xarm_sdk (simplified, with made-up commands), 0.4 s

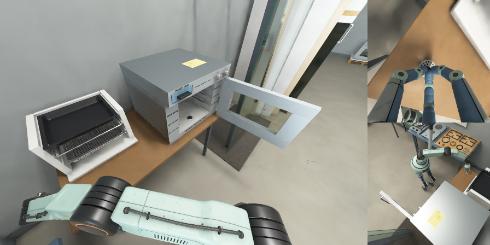R 497 515 15, 41 -6 -91, 33 -92 21, 3, tips 0 -12 147, 11 8 147, 2 0 141. Base. Head -32 44. Camera 44 167 753, 61 -38 -70, -53 -85 0
arm.set_servo_cartesian([496.9, 515.3, 14.8, 167.0, -20.8, 24.2])
arm.set_gripper_position(16)
arm.move_thumb(0.0, -12.2, 146.5)
arm.move_index(11.2, 7.5, 147.2)
arm.move_middle(2.1, -0.4, 140.7)
base.move(0.0, 0.0, 0.0)
head.move(-31.8, 44.1)

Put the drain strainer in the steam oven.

arm.set_servo_cartesian([496.7, 515.2, 24.1, 167.0, -20.6, 24.2])
arm.set_gripper_position(197)
arm.move_thumb(0.0, -23.4, 146.3)
arm.move_index(19.2, 11.5, 146.2)
arm.move_middle(-24.5, 14.0, 146.9)
base.move(-0.2, -0.3, 0.0)
